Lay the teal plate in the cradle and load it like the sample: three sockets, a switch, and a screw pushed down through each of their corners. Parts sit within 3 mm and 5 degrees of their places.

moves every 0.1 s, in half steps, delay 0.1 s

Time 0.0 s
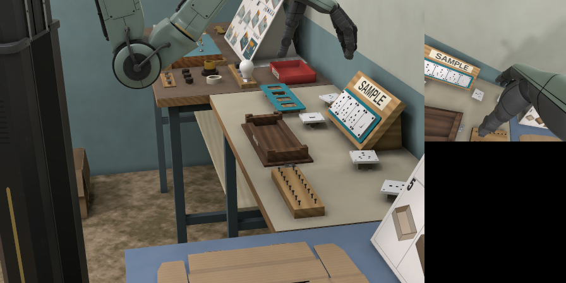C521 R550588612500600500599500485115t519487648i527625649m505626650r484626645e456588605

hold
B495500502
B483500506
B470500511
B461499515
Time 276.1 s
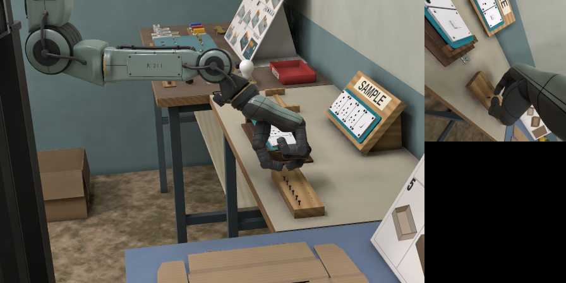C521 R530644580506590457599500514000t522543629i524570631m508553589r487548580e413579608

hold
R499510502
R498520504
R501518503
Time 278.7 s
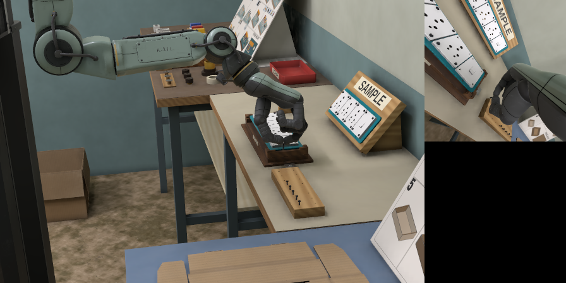C521 R533639609506590456599500514000t522547628i525565631m508552585r487549575e416579606

R509498605
R510498603
R510498603
R507502590
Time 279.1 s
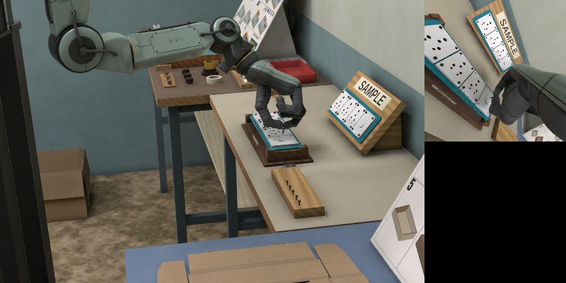C521 R535638634506590456599500514000t522547628i525565631m508552585r487549575e428579611

R506508570
R504510542
R501506516
hold
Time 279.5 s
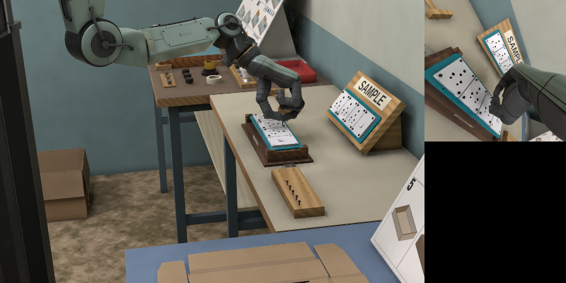C521 R536640647506590456599500514000t522547628i525565631m508552585r487549575e433578615

hold
hold
hold
R504500502
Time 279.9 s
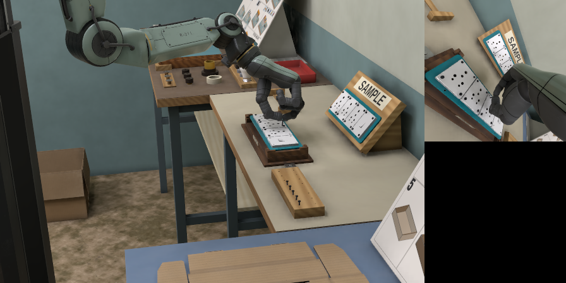C521 R536640647506590457599500514000t522547628i525565631m508552585r487549575e433578615

R507500504
R507502504
R504502500
R503502499
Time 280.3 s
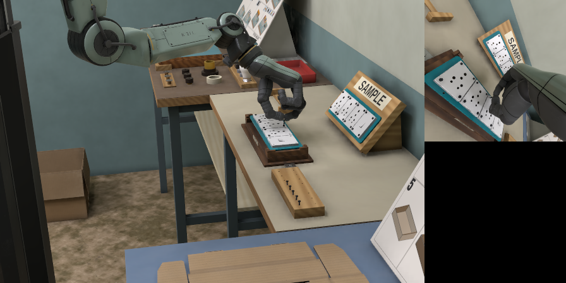C521 R537641648506590457599500514000t522547628i525565631m508552585r487549575e434578616

R503504499
R503504499
R503504499
R500504500
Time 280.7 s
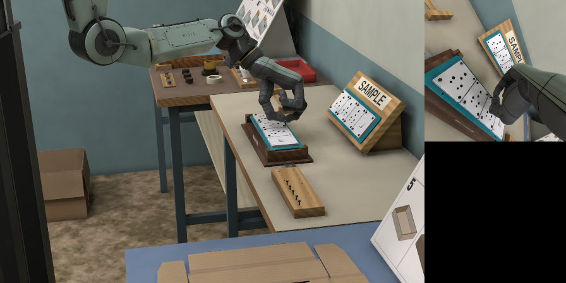C521 R538641648506590457599500514000t522547628i525565631m508552585r487549575e434578616

R500504500
R500504500
R500504500
R500506500
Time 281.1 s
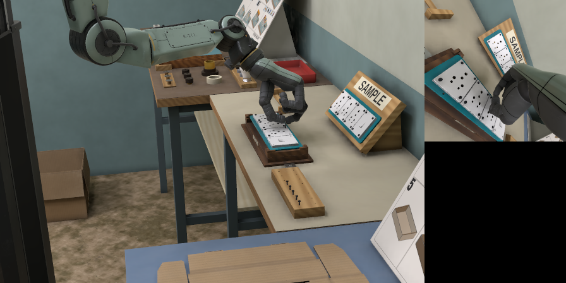C521 R538642648506590457599500514000t522547628i525565631m508552585r487549575e434578616

R500506500
hold
hold
hold
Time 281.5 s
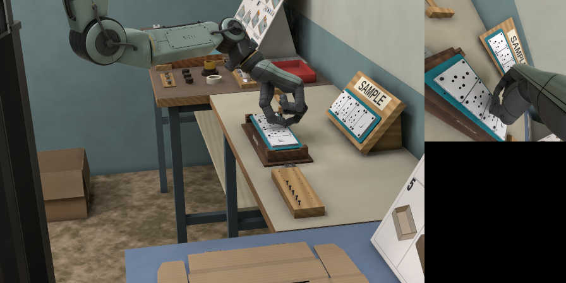C521 R538643648506590457599500514000t522547628i525565631m508552585r487549575e435578616

Rt500501500i500499500
Rt500499500i500499500
Ri500501500
Rt500499500
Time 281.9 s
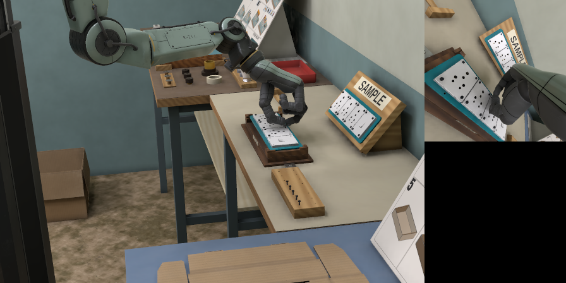C521 R538643648506590457599500514000t522546628i525565631m508552585r487549575e434578616

Rt500497500i499504500m500500502r500500502
Rt500498500m500500503r500500503
Ri500503500r500500503
Rm499500502r500500502
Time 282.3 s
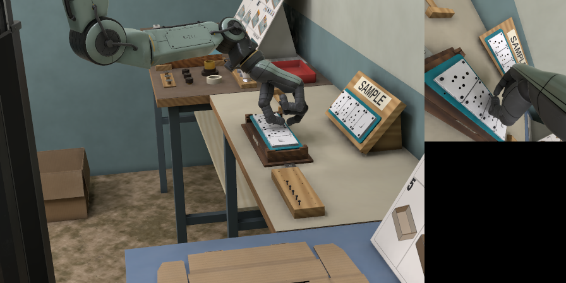C521 R538643648506590457599500514000t522544628i524569631m509552588r487548578e434578616

R500496500r500500502
R500490500
R492488498m500501501
R480492495
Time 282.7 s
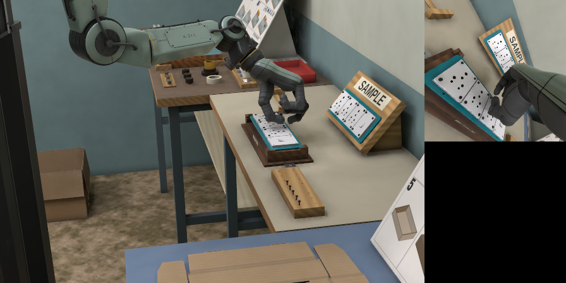C521 R537641648506590457599500514000t522544628i525569631m508552589r487548580e434578616

R478502496
R487512496
R496516498
R502516501
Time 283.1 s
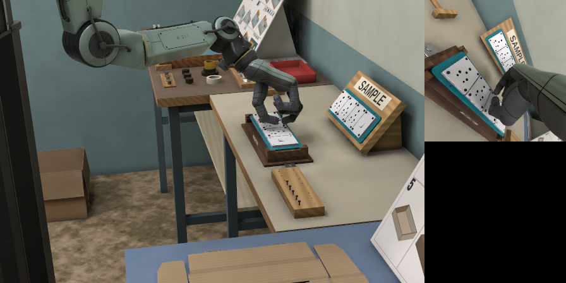C521 R534643647506590457599500514000t522544628i525569631m508553590r487548580e431578614

R502510501
hold
R498500499
R498492499
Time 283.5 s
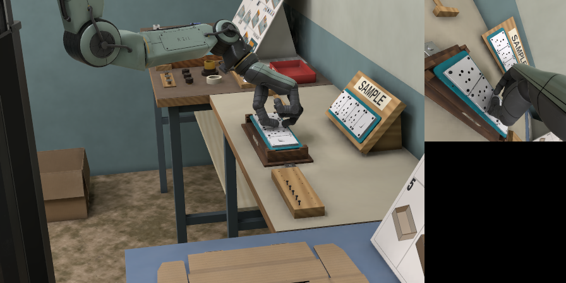C521 R534644647506590457599500514000t522544628i525569630m508553590r487548580e432578615

R500486482i499500501
R500484453
R497488425
R496494404i500500499
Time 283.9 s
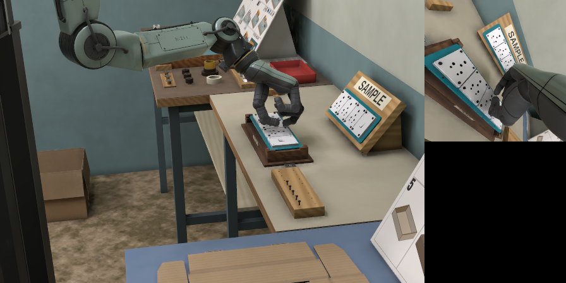C521 R534642640506590457599500514000t522544628i524570631m508553590r487548580e429579612

R494500395
R494502395
R495502395
R496502394
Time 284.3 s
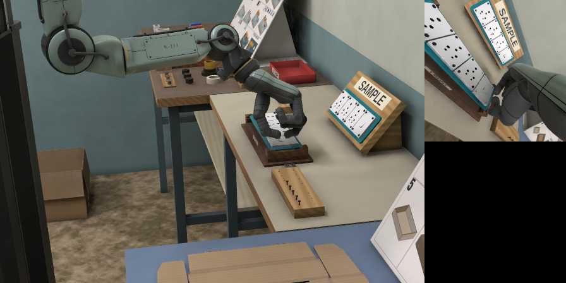C521 R533641615506590458599500514000t522544628i524569630m508553590r487548580e418579606

R496502394
R494502395
R495500395
R496502394
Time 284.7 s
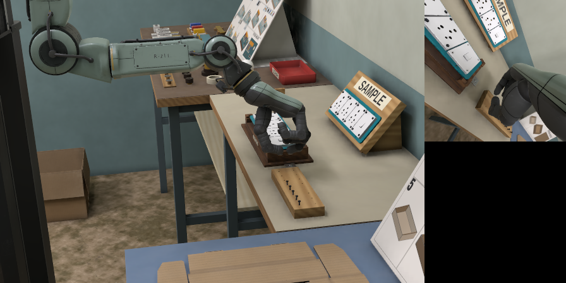C521 R532642594506590458599500514000t522544628i524569630m508553590r487548580e414579606

R495506406
R495514428
R498514454
hold
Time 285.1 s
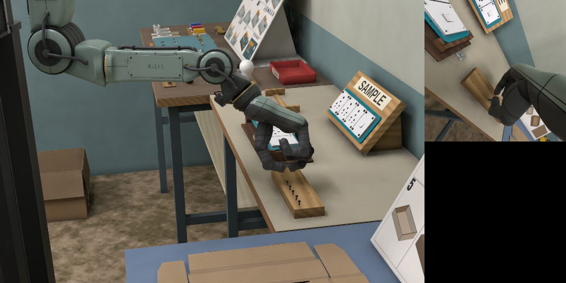C521 R531644575506590458599500514000t522544628i524569630m508553590r487548580e415579608

R501500498498500499500
hold
R500500500
R500506500
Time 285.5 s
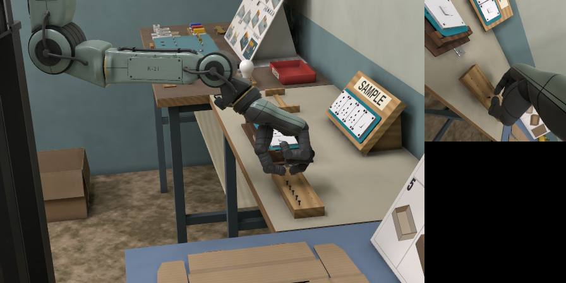C521 R531644575506590457599500514000t522544628i524569630m508553590r487548580e415579608

R499514502
R501516503
R501514503
R500510500
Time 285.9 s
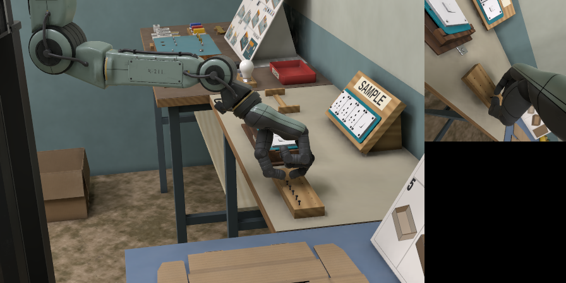C521 R531647575506590457599500514000t522544628i524569630m508553590r487548580e415579608

R500504500
hold
hold
Rt500503500i500497500
Rt500505500i500496500
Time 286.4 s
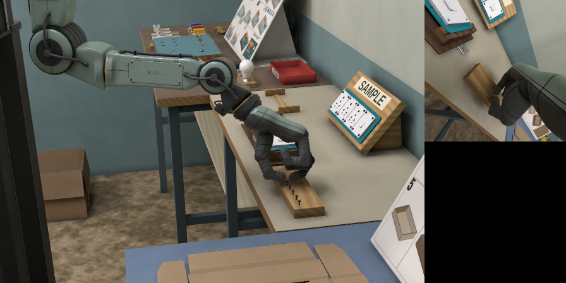C521 R531648575506590457599500514000t522544628i524569630m508553590r487548580e415579608

Ri500495500
Rt500504500i500495500
Rt501500499i500500499m500500499r500500499
Rm500500497r500500498
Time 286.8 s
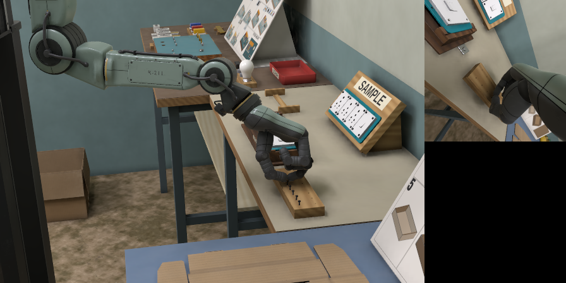C521 R531648575507590457599500514000t522547629i525565631m508553589r487548580e415579608

R500496500i500500499m500500497r500500497
R500486500t500502500i500498500m500500497r500500497
R501474507t500502500
R503460521m500500498
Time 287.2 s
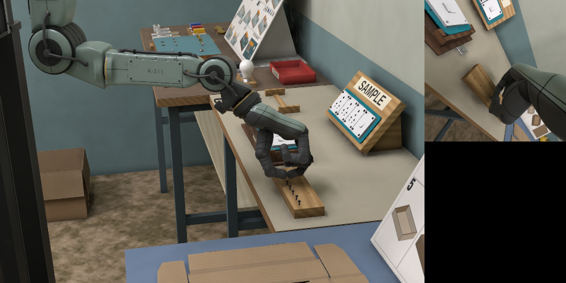C521 R531646575507590457599500514000t523548628i525565630m508553586r487549576e415579608

R503464548
R505480576r500501499
R507494595
R507498599
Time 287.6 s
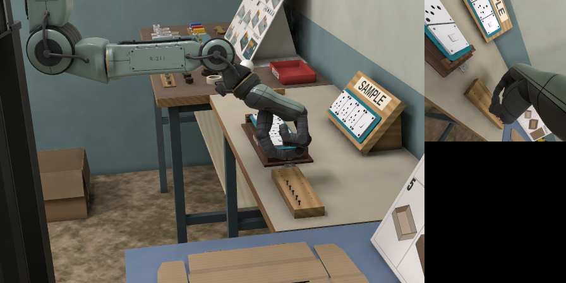C521 R532639591507590457599500514000t522548628i525565630m508553584r487549575e414579607

R508498597
R508498597
R510498598
R509498600
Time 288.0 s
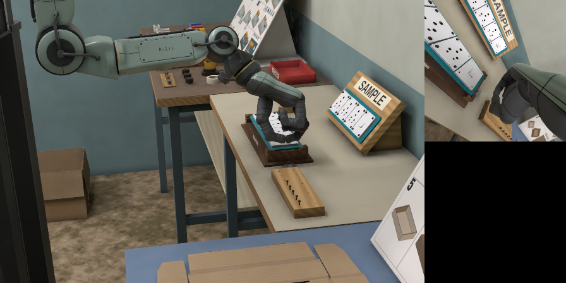C521 R534639612507590456599499514000t522548628i525565630m508553584r487549575e418579606

R509498600501500503500
R508498597
R507502586
R506508565
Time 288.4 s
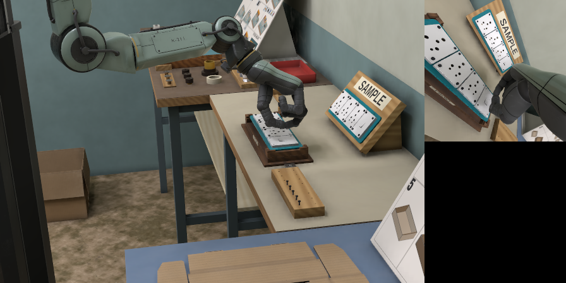C521 R536639633506590456599500514000t522548628i525565630m508553584r487549575e427579610

R503510539
R501504516
hold
hold
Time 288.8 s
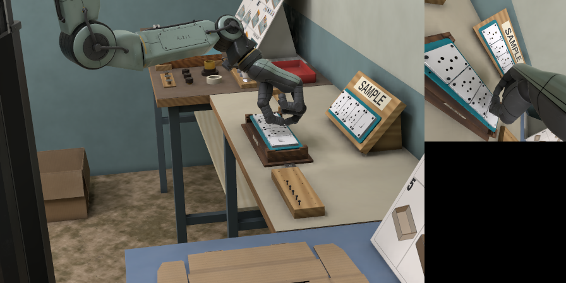C521 R536640639506590456599501514000t522548628i525565630m508553584r487549575e430579612

hold
R499492475
R497484447t500499500i500502500m500500502r500499502
R493490423t500496500i500504500m500500503r500499504
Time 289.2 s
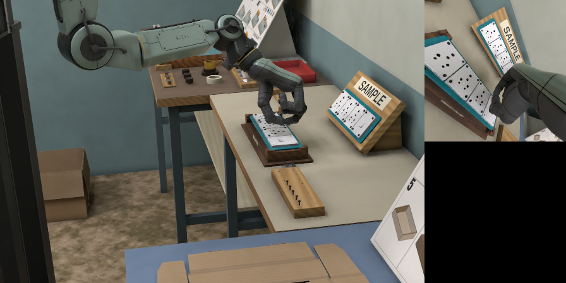C521 R536638633506590457599501514000t522548628i525565630m508553585r487549575e427579610

R491500409r500499504
R492508403m500500503
R493508405
R493506405499500497500
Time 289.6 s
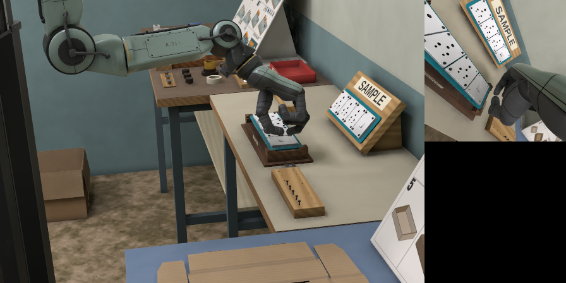C521 R534639613505590457599501514000t522544628i525568630m508553589r487548579e419579606

R491508404
R491508404
R493508405
R493506405
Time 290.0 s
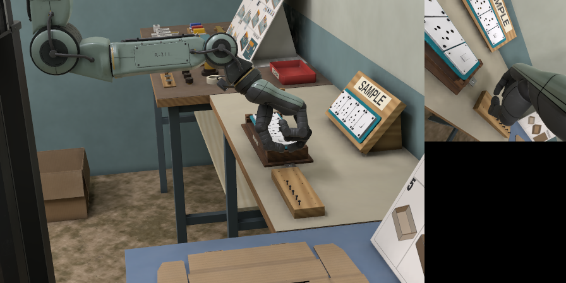C521 R533641591506590458599500514000t522544628i525569630m508553589r487548579e414579607

R491508409
R493514428
R496518449
R499512475
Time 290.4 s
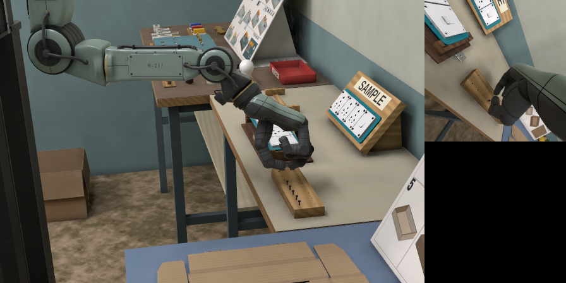C521 R531643576506590458599500514000t522544628i525569630m508553589r487548579e414579608

hold
hold
hold
R499510502
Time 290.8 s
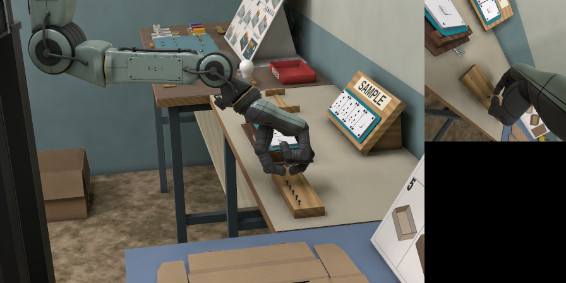C521 R531644575506590457599500514000t522544628i525569630m508553589r487548579e415579608

R499520502
R501518503
R502512501
hold
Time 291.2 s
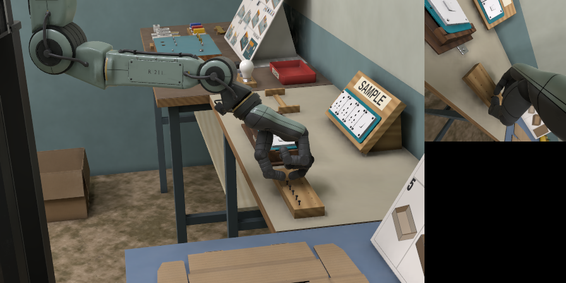C521 R531648575506590457599500514000t522544628i525569630m508553589r487548579e415579608

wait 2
Rt500504500i500497500
Rt500505500i500495500
hold
Rt500499500i500500499
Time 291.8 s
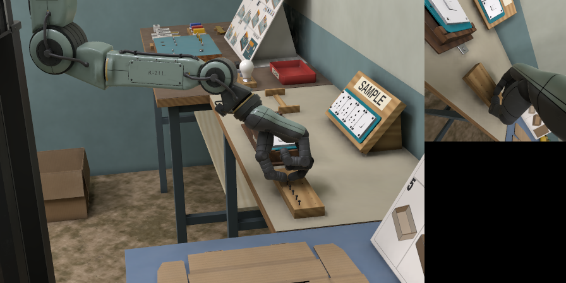C521 R531648575506590457599500514000t522547629i525566631m508553589r487548579e415579608

Rt500500499i500500499m500500499r500500499
Rt500501499i500499499m500500497r500501497
R500496500
R500486500m500500497r500500498
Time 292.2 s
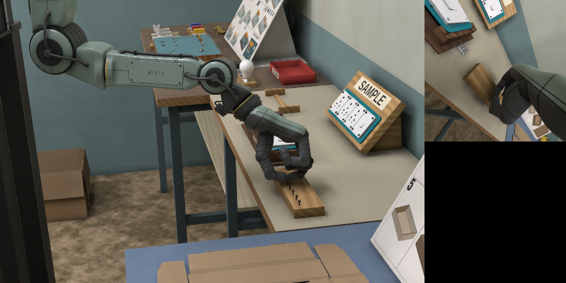C521 R531648575506590457599500514000t522547629i525565630m508553587r487549577e415579608

R500474509r500500499
R502460523r500500499
R503464548
R505480576
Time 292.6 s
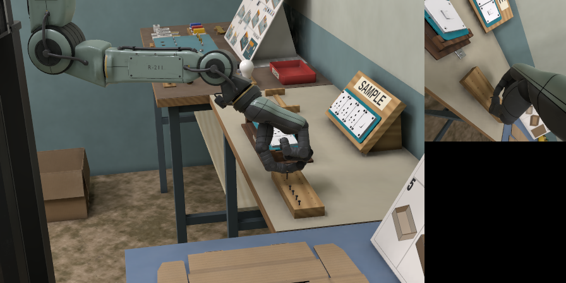C521 R532641578507590457599499514000t522547628i525565630m508553585r487549576e414579607

R506494592
R508498597
R509498600
R509498600
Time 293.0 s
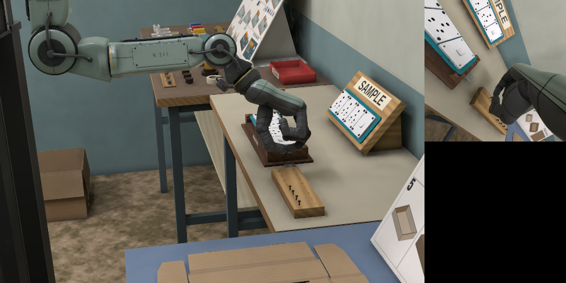C521 R533639599506590456599500514000t522547628i525565630m508553585r487549575e415579606

R508498597
R508498597
R507498599
R507498599
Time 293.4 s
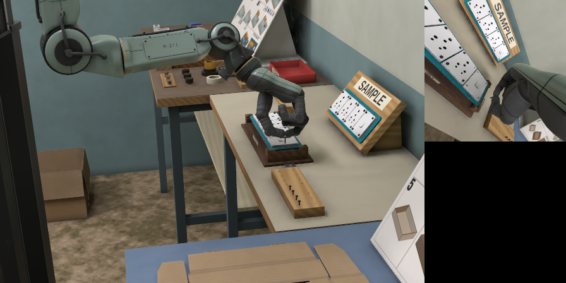C521 R535639618507590456599499514000t522547628i525565630m508553585r487549575e420579607

R509502587
R506508565
R503510539
R501504516
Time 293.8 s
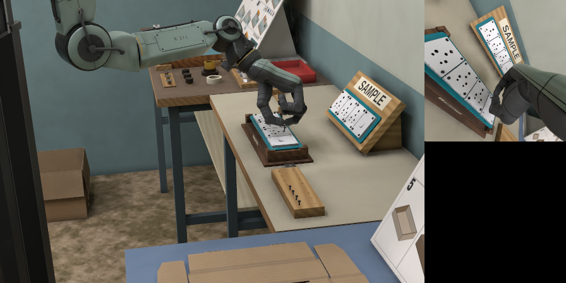C521 R536640637507590456599500514000t522547628i525565630m508553585r487549575e429579612

hold
hold
hold
R508502497
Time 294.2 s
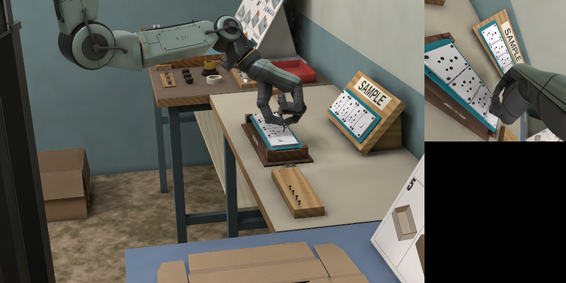C521 R536640638506590457599500514000t522547628i525565630m508553585r487549575e429579612

R516502494
R513502495
R508500497
R505502498
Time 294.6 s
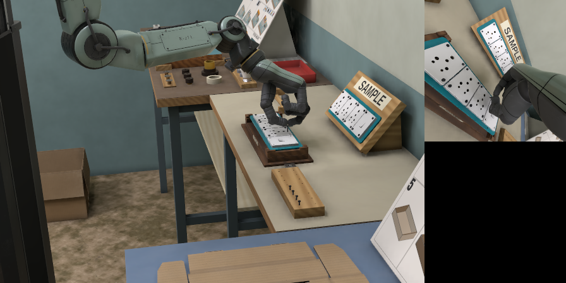C521 R538641638506590457599500514000t522547628i525565630m508553585r487549575e431579612

R504504497
R501504498499500502500
R501504498
R501504498
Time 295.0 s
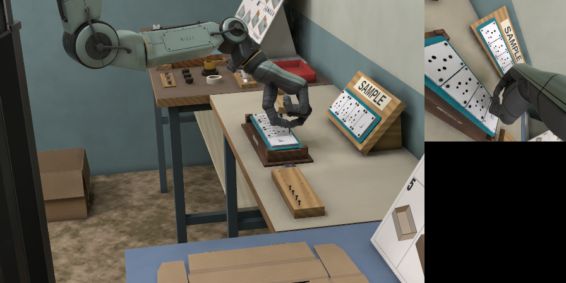C521 R539641637506590457599501514000t522547628i525565630m508553585r487549575e432578613

R500506500
R500506500
R501504498
R499504497
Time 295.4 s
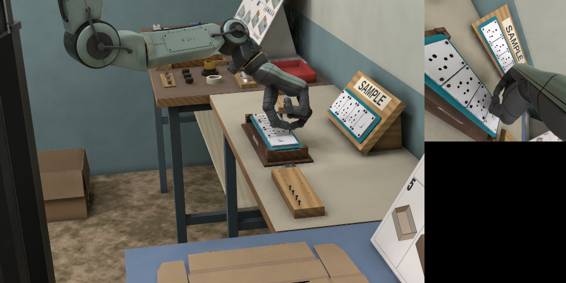C521 R539642637506590456599501514000t522547628i525565630m508553585r487549575e432578613

R499506497
hold
R500502500
hold
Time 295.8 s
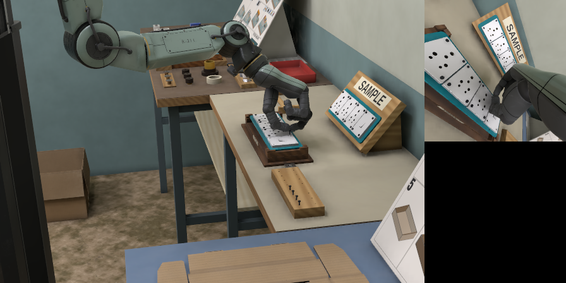C521 R539643637506590456599501514000t522547628i525565630m508553585r487549575e432578613

hold
hold
hold
Rt500499500i500501500
